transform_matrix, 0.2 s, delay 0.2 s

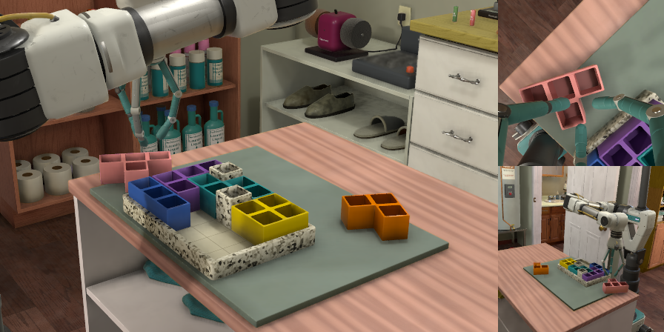R 405 165 108, 4 4 -100, 32 -95 -3, 33, tips 0 -23 199, 20 12 199, -20 12 199. Camera -177 -1045 605, 51 77 -39, 83 -55 0
matrix: 0.948 0.316 0.043 0.405 0.314 -0.948 0.044 0.165 0.055 -0.028 -0.998 0.108; gripper: 0.033; thumb: 0.000 -0.023 0.199; index: 0.020 0.012 0.199; middle: -0.020 0.012 0.199

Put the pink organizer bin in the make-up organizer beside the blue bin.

matrix: 0.933 0.359 -0.006 0.402 0.359 -0.933 0.003 0.180 -0.004 -0.004 -1.000 0.093; gripper: 0.034; index: 0.020 0.012 0.200; middle: -0.020 0.012 0.200
